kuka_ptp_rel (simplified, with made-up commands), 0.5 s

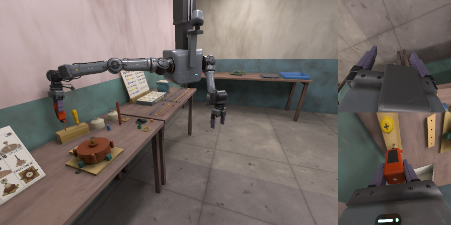R joints 43 103 -119 20 -26 70 125, -56 -964 1031, 7 -16 -99, 93 38 0, 46. L joints 24 -10 -41 89 21 -115 26, 462 -44 867, 0 0 -100, 7 -100 0, 94. Torso joints 406. Base. Camera 1132 -845 1374, -79 48 -38, 53 85 -3

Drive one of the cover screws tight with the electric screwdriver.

R: PTP_REL {A1 -20.61, A2 1.80, A3 27.05, A4 -0.48, A5 -24.10, A6 0.70, A7 -27.35}
R: GRIP(36.1)
L: PTP_REL {A1 -0.01, A2 -0.01, A3 0.02, A4 -0.08, A5 0.00, A6 0.09, A7 -0.02}
